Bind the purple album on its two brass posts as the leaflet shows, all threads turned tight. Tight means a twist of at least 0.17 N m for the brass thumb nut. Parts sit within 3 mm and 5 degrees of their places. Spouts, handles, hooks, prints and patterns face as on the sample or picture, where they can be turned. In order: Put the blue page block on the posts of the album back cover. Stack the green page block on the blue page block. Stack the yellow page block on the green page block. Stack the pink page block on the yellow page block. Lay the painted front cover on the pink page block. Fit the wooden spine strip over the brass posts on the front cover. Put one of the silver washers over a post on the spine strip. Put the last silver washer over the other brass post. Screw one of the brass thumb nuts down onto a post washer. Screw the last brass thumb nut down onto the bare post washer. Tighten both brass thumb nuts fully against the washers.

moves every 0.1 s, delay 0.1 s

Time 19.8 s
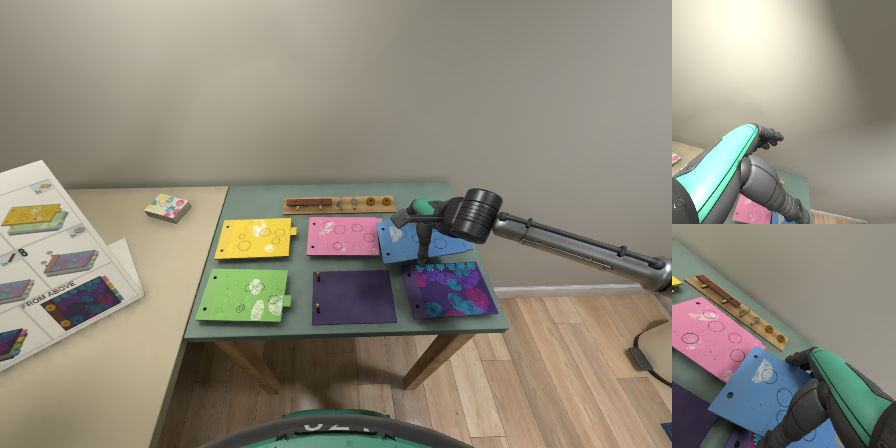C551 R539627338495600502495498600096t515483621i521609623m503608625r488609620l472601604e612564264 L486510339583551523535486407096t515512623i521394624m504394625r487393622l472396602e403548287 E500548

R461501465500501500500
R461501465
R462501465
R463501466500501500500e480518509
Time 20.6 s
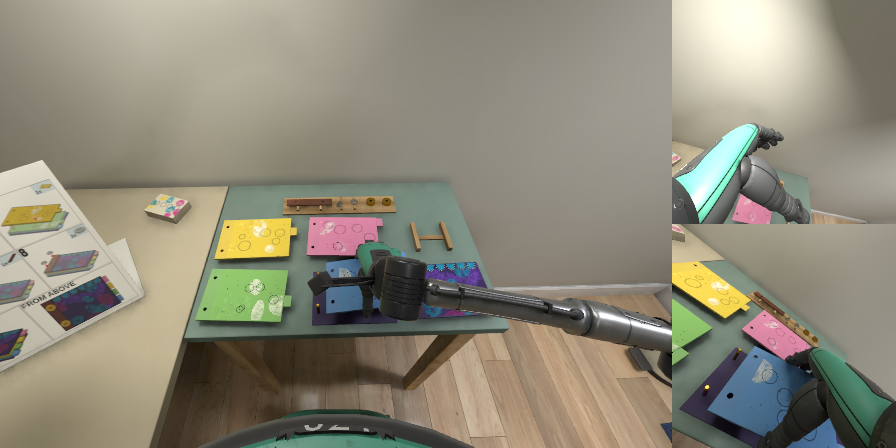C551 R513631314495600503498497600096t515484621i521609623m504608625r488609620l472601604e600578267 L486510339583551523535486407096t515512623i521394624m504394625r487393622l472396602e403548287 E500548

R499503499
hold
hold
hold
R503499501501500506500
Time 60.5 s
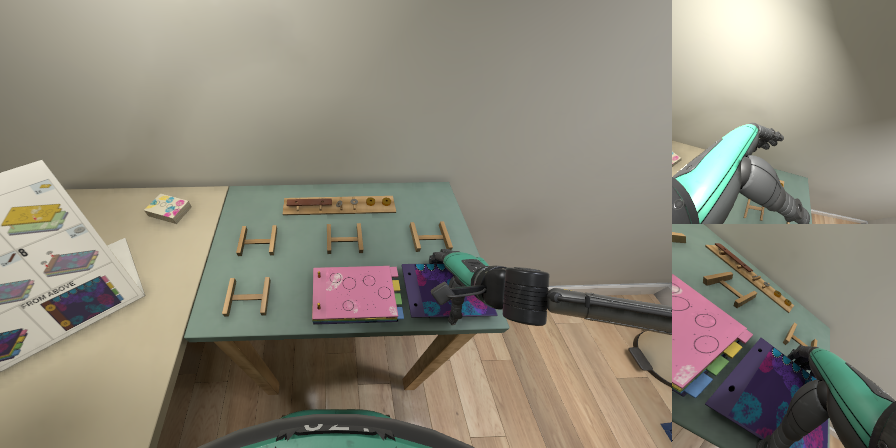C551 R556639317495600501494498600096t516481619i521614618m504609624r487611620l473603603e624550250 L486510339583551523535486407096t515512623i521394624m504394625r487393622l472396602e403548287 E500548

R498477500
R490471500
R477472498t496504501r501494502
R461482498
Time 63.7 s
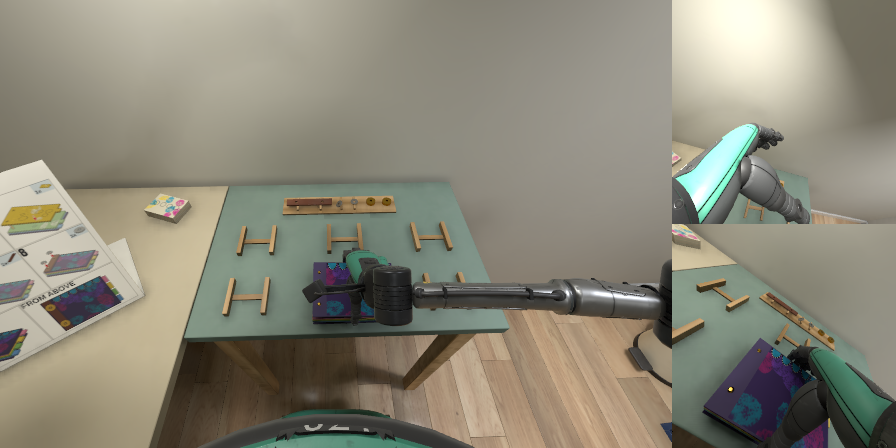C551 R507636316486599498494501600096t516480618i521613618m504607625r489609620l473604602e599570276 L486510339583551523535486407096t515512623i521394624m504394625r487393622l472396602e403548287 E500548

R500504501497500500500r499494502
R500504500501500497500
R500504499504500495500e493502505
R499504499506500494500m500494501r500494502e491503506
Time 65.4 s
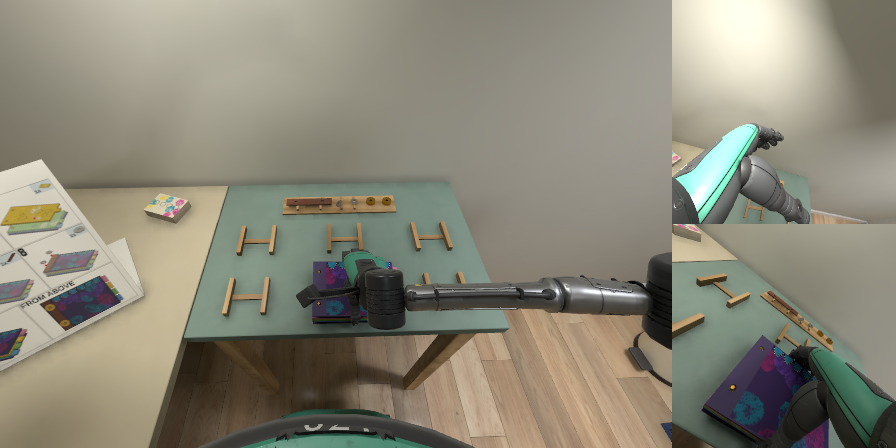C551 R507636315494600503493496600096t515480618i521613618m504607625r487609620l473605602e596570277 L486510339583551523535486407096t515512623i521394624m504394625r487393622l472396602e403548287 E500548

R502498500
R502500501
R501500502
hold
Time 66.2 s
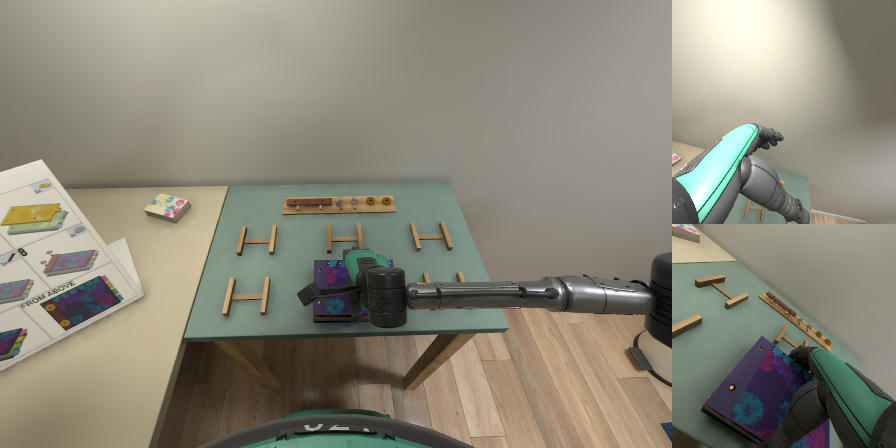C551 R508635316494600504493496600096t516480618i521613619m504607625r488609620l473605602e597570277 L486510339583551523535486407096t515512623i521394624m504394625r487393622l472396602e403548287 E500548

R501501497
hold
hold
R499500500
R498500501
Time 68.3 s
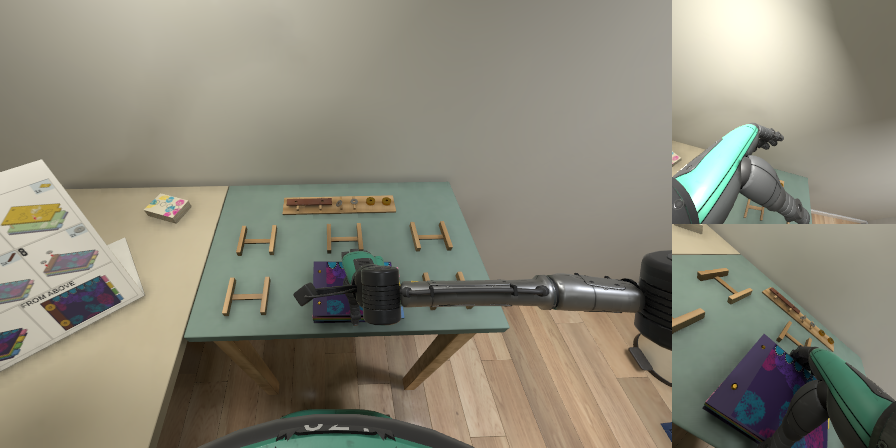C551 R508637316497600501493499600096t515480618i521613619m504606625r488609620l473605602e595571278 L486510339583551523535486407096t515512623i521394624m504394625r487393622l472396602e403548287 E500548

R501501499
R501501498500501500500
R501501498500502500500
R501502499
R500501500
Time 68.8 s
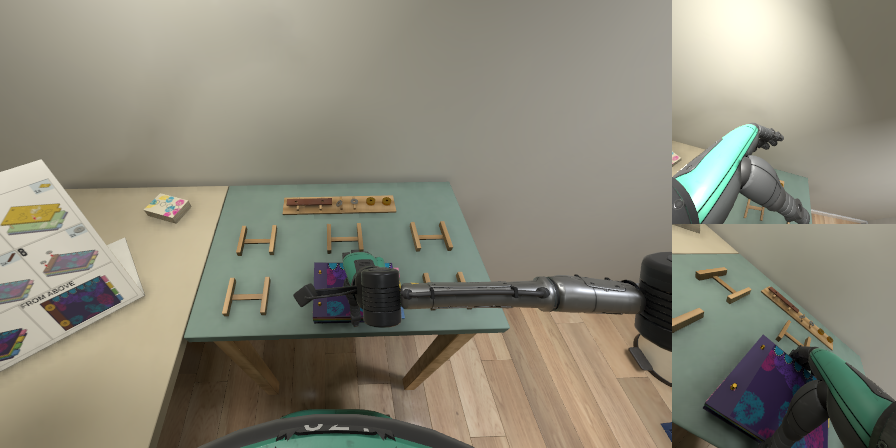C551 R508637315497600501495499600096t515480618i521613619m504607625r488610620l473605602e595571278 L486510339583551523535486407096t515512623i521394624m504394625r487393622l472396602e403548287 E500548

hold
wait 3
Li501500500r500508501l500501501
Li502500500m501500500r500538496l502520507
Lm502500500r502563471l505552498
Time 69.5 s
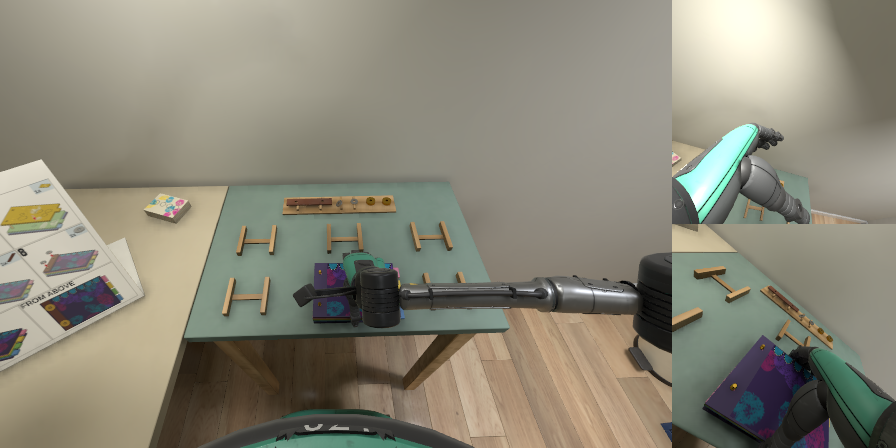C551 R508638315497600501495499600096t515480618i521613619m504607625r488610620l473605602e595571278 L486510339583551523535486407096t515512623i522395624m504394625r487406623l472400605e403548287 E500548

Li502500500r502555450l507563471
Lr503528451l505543452
Ll502514460
Ll500500481
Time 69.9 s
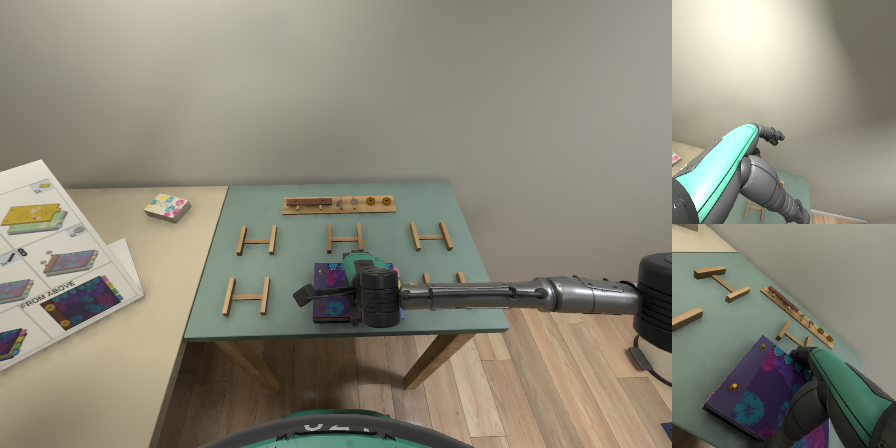C551 R508638315497600501495499600096t515480618i521613619m504607625r488610620l473605602e595571278 L486510339583551523535486407096t515512623i524395624m506394625r490460572l479463570e403548287 E500548

Lr500500497
Rt500503502m500497501r500497501l500501500 L500505502500501502500t500495501i500508501m500506500r500500498l501500498
Rt500501500i500500501m500500501r500500501 L499513506500502505500t500489501i500514501m500511500
R500499500t499499499i500501499m500501499r500501499 L499525512499503509500t500489501i500514501m500512500
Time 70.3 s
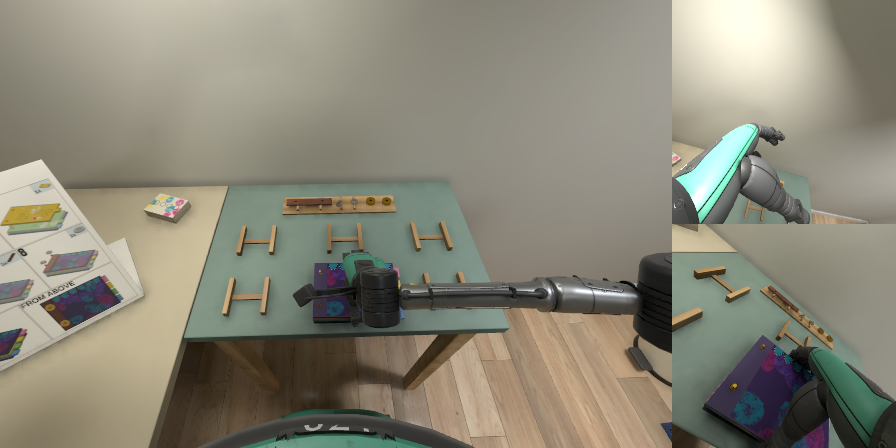C551 R508638315497600501495499600096t516479618i521614619m504608625r488611620l473605602e595571278 L486512340581554522534487407091t515507624i524403626m506399625r490460566l479461560e403548287 E500548

R500497500t499498499i500502499m500501499r500501499l500502499 L498537518499505513500t500487500i500511500m500512500
R500491500t503497499i500502498m500502498r500502498l500502498 L498545522499506515500t500488500i500511500m500512500
R499483500t500497498i500503497m500503498r500503498l500503498e502491504 L498548523499506516500t500487500i500511500m500512500
R503475501501497501500t501495497i500507495m500506495r500508495l500508494 L498548523499506517500t500487500i500511500m500512500
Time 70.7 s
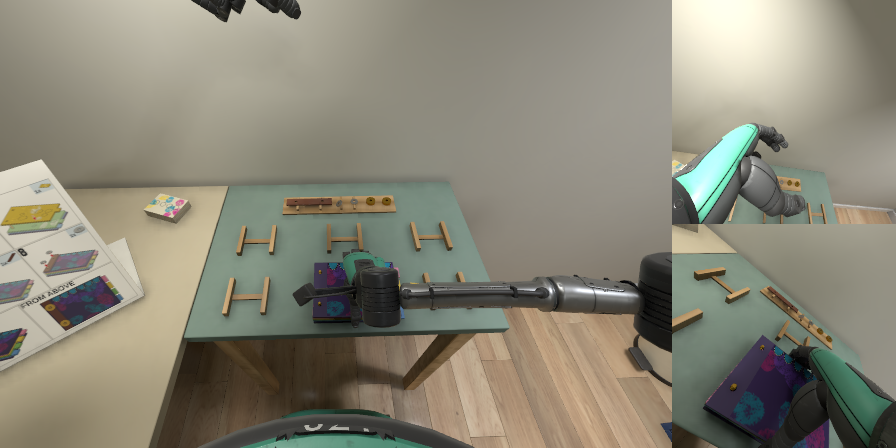C551 R508634315497600501495499600096t517476617i521616617m504611623r488613618l473606601e595570278 L485530348571569515529492405061t515492624i524417626m506415625r490460566l479461560e402552285 E500548

R508470502504493502500t498496497i500506496m500513490r500507495l499513490 L498548523499506517500t500488500i500511500m500512500
R515474503507490504500i500504499m500511493r500507495 L499549522499506517500t500490500i500505500m500507500
R518482504509487505500i500500501m500507496l499505496 L500548522499506517500t500498500i500504500m500505500
R521490504510486506500m500501500l499502498 L499548522499506517500t500498500m500503500
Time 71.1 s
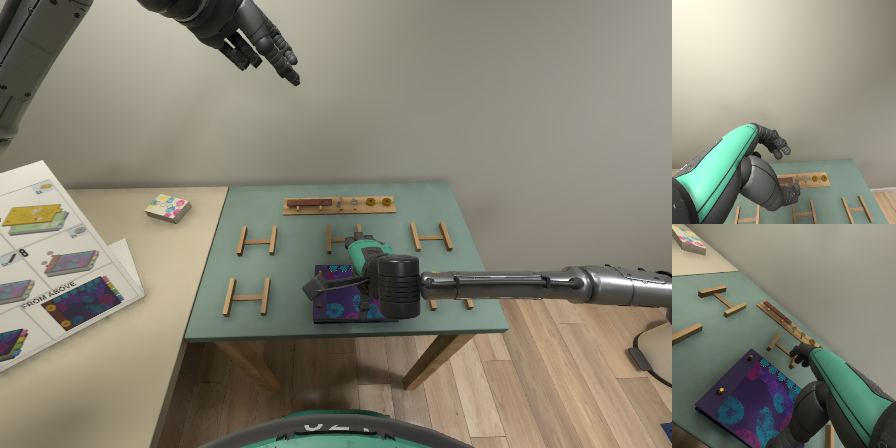C551 R512624317491599509482489598096t515472614i521622614m504622615r488621613l472617592e605563274 L484551357553584509521497402039t515480624i524427626m506425625r490460566l479461560e404555286 E500548

R521493504510485506500r500501499 L499548522499506517500i500503500
R521494504510485506500 L499548522499505517500t500492499i499505499m500504499r500500498l500500498e510502506
R520495505510485506500 L499548522499505516500t500499500i500501500m501501500r499500500l499500500
R520495505510485506500 L499548522500506516500i500499500l500500501
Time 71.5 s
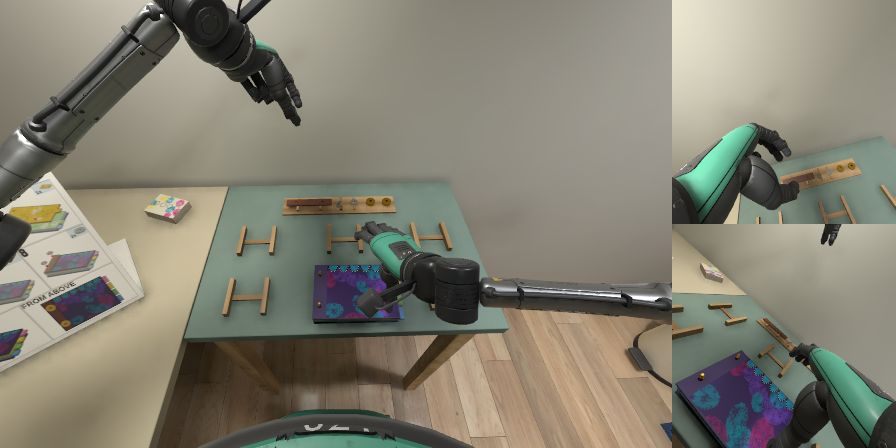C551 R521622319480596521463473589096t515472614i521621614m504622616r488622612l471618591e617556261 L483571366532595503514499401031t515476624i523431625m506429625r490460565l479461558e409556289 E500548

R521495505511485506500 L499549522500506516500t500502500r500500501l500500501
R521494505511485506500 L499549521500506516500t500501500i500498500m500499500
R520494505510486506500 L499550519499505515500i500499500
R517495504509488505500 L500543515500504511500
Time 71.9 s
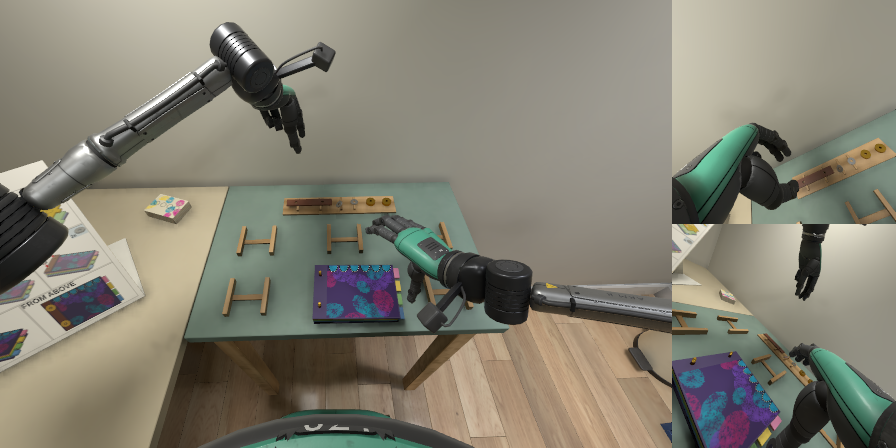C551 R529619322468590530449457574096t515472614i521621614m504622616r488622612l471618591e624551250 L481592375510599500505500400035t515478624i524428626m507428625r490460566l479461560e417559292 E500548

R512497503506491504500 L500531509500502506500
R508498501504493502500 L500520504501501503500
R502497501503494502500 L499517503501501503500e503501501
R499496501504494503500 L499517503
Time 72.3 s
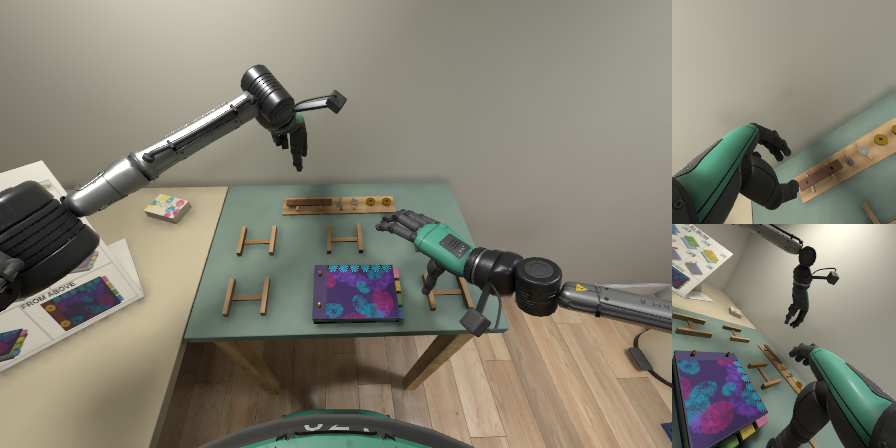C551 R532618322461587532443451566096t515472614i521621614m504622616r488622612l471618591e625552244 L481602378504600500502500400035t515478624i524428626m507428625r490460566l479461560e420561292 E500548

R503497502504494503500 L500516504500500502500
R507500502503494501500 L501519502499500502500
R508499503504494501500e491534472 L501521501
R511498503505494502500e487538468 L500524500
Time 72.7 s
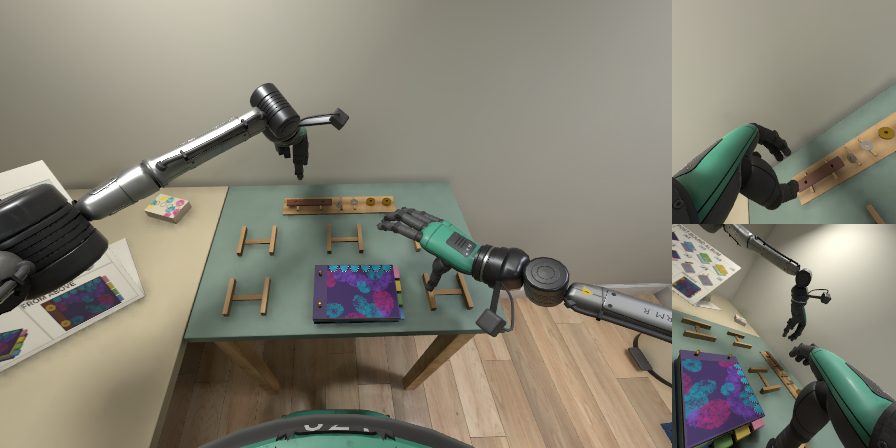C551 R534618323456584532439446558096t515472614i521621614m504622616r488622612l471618591e623562236 L481609379501600499502499400035t515478624i524428626m507428625r490460566l479461560e422563292 E500548

R515499503505494502500 L499526500
R515497504506493503500 L500525500501501500500
R514495505507491504500 L500524500
R513496504507491504500 L500520500
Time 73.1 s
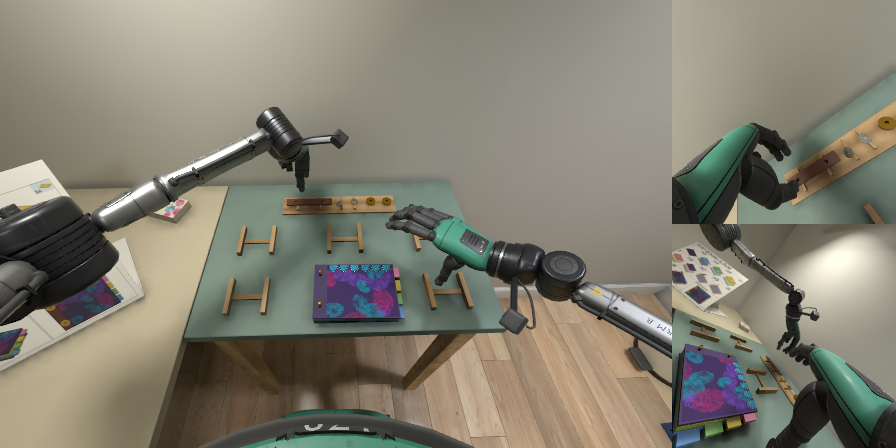C551 R539616324450580534436440548096t515472614i521621614m504622616r488622612l471618591e617574227 L481620379500600500501500400035t515478624i524428626m507428625r490460566l479461560e424567291 E500548

L500511500
R502499501501498501500
hold
hold
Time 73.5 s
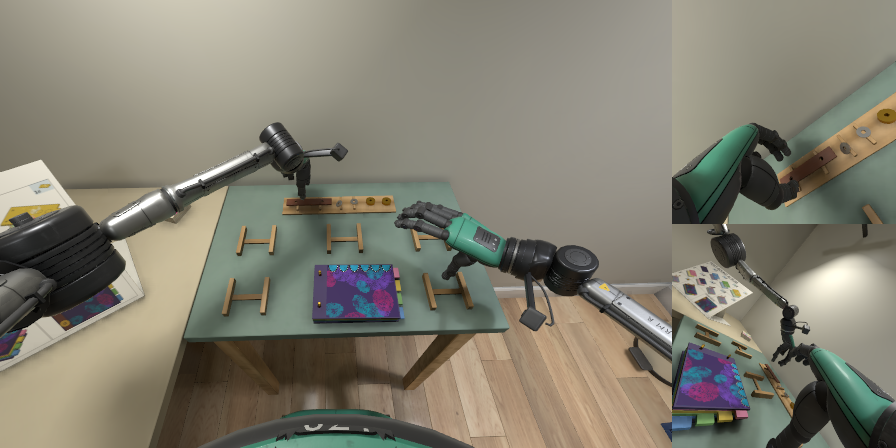C551 R542616325445577534435436540096t515472614i521621614m504622616r488622612l471618591e615576226 L481624379500600500501500400035t515478624i524428626m507428625r490460566l479461560e424568290 E500548

hold
L503509501500499501500
L506518502
L508524502
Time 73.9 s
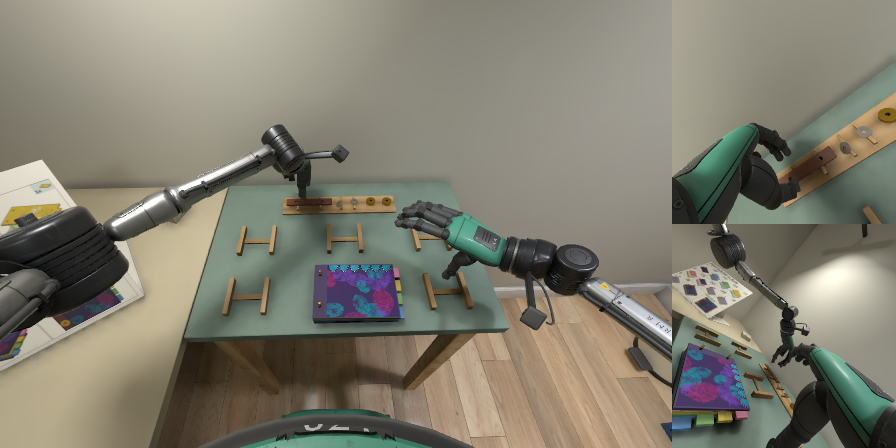C551 R542616325445577534435436541096t515472614i521621614m504622616r488622612l471618591e615576226 L483629380500600500502500400035t515478624i524428626m507428625r490460566l479461560e427569291 E500548

R500500500 L505523502500499500500
L502519501
L501514500
L500507500
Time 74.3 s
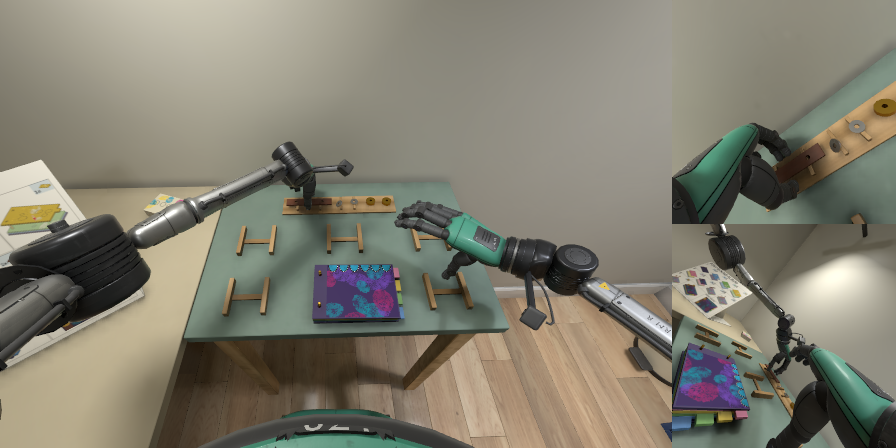C551 R542616325445577534435436541096t515472614i521621614m504622616r488622612l471618591e615576226 L484635380500600500503500400035t515478624i524428626m507428625r490460566l479461560e431572290 E500548

hold
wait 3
Lt500495500i500505500m500505500
hold
Li500506500m500505500
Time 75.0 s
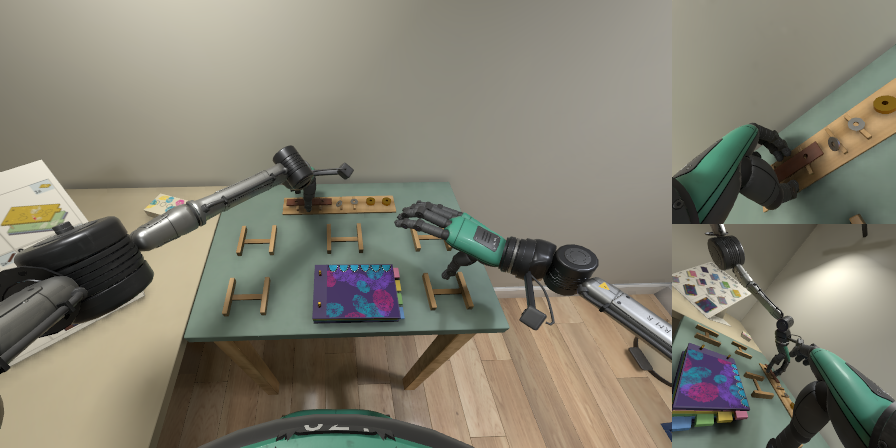C551 R542616325445577534435436541096t515472614i521621614m504622616r488622612l471618591e615576226 L484636380500600500503500400029t515475624i524432626m507431625r490460566l479461560e431572290 E500548

Lt500496500i500506500m500505500
Lt500497500i500506500m500505500
Lt500497500i500506500m500505500
Lt500499500i500506500m500505500
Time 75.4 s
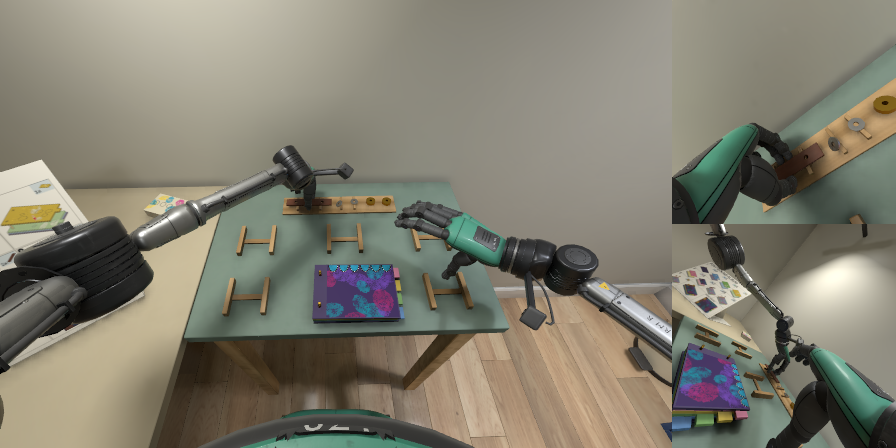C551 R542616325445577534435436541096t515472614i521621614m504622616r488622612l471618591e615576226 L484636380500600500503500400020t515472624i524437626m507436625r490460566l479461560e431572290 E500548

Lt499500500i500502500m500501500
Lt500495499i499502499m500501499r500500499
Lt501489497i499503498m500502498r500500497l501500498
Lt502486497i499505498m499504498
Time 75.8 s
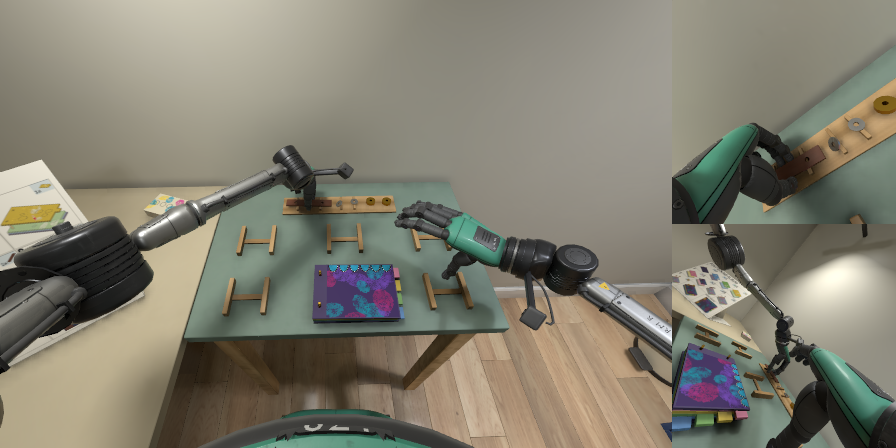C551 R542616325445577534435436541096t515472614i521621614m504622616r488622612l471618591e615576226 L484636380500600500503500400019t515473624i524439626m507438625r490460566l479461559e431572290 E500548

Lt502488497m499505498r500500497l501499497
Li499507498r500500497
Lm500506498r500500497l501500497
Lt501489497r500500497l500500498
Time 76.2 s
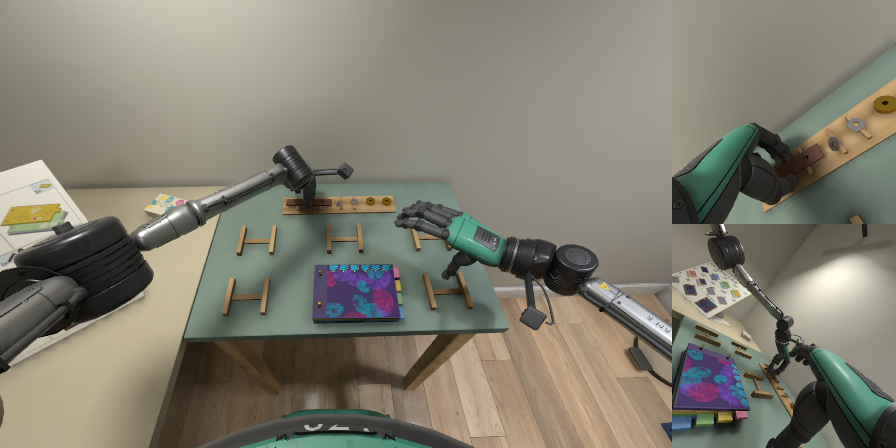C551 R542616325445577534435436541096t515472614i521621614m504622616r488622612l471618591e615576226 L484636380500600500503500400017t515471624i524439626m506438625r490460562l479460556e431572290 E500548

hold
Lm500505498r500499497l500500498
hold
L500498500l500499498
L500495500r499499498l500499498
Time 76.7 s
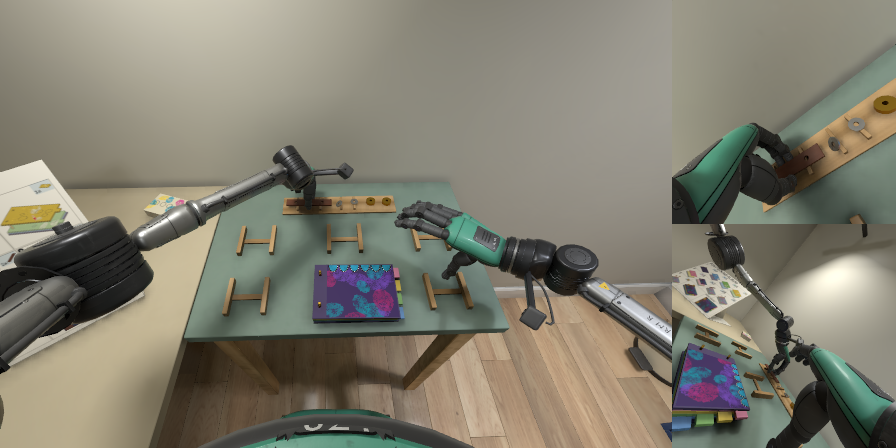C551 R542616325445577534435436541096t515472614i521621614m504622616r488622612l471618591e615576226 L484636380500600500503500400017t515471624i524439626m507438625r490459558l479460553e431572290 E500548

L500489500e495493502
L500482500
L499476497500503500500r500498499l500499499
L500475490499508500500
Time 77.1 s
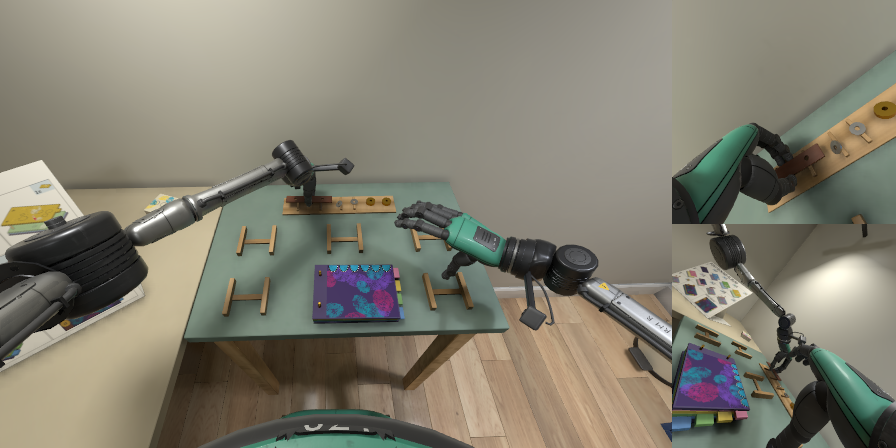C551 R542616325445577534435436541096t515472614i521621614m504622616r488622612l471618591e615576226 L484630380500600500502500400017t515471624i524439626m507438625r490458556l478459551e428569291 E500548

L500479484499514500500
L500488480499517500500
L500496478500519500500
L500499478500520500500
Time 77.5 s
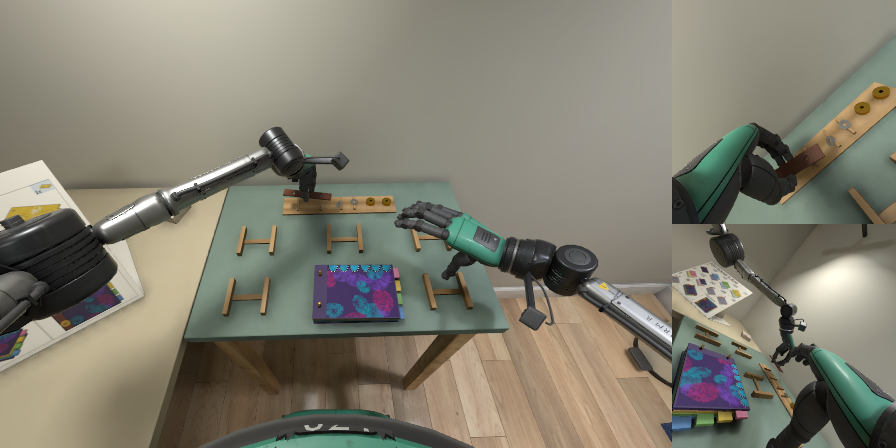C551 R542616325445577534435436541096t515472614i521621614m504622616r488622612l471618591e615577226 L484624372499600500479500402017t515471624i524439626m507438625r490457556l478458551e419568288 E500548

L500500478499520499500
L500500478499519499500
L500501478499519500500
L500500478499519500500e483494493
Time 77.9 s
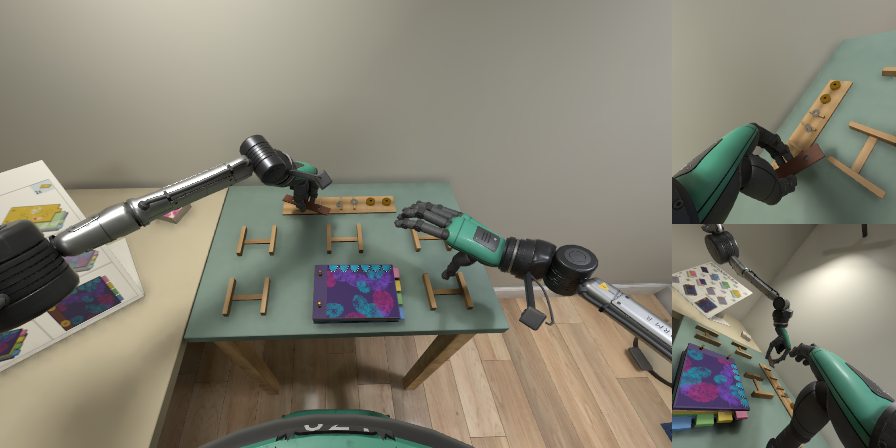C551 R542616325445577534435436541096t515472614i521621614m504622616r488622612l471618591e615577226 L484624363499600500453500412017t515471624i524439626m507438625r490457556l478458551e411568284 E500548

L500500479499520500500e484493493
L500500479500520499500e485494493
L500500478500519499500
L500500477499519500500
